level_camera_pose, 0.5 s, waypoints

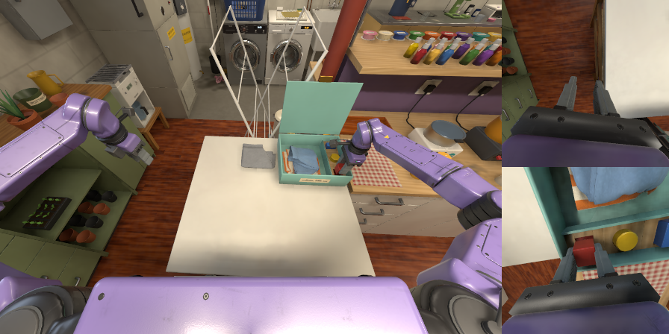R 398 600 418, 0 100 0, 5 0 100, 35. L -374 459 357, 4 99 13, 95 1 -31, 33. Base. Head 0 55. Camera 687, 0 82 57, 100 0 0
R599650354500600500505500600035 L407615339504599513595501469033 B500500500 E500500

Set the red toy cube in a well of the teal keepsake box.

R599653354500600500505500600000 E501500
